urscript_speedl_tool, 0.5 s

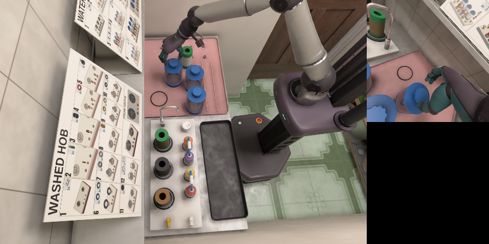R -24 888 685, 0 100 0, -92 0 -39, 55, tips 16 10 124, 24 80 126, 7 81 126, -10 43 57, -22 41 51. Base. Camera 1881, 3 92 38, 100 -3 0

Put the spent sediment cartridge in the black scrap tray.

speedl(in_tool([0.190, 0.092, -0.066, 0.00, 0.00, -0.01]), a=5)
rq_move(41)
set_thumb([-0.001, -0.006, 0.000])
set_index([0.000, 0.010, 0.000])
set_middle([0.000, 0.010, 0.000])
set_ring([0.000, 0.001, 0.011])
set_little([0.001, -0.002, 0.012])
set_base([0.000, 0.000, 0.000])
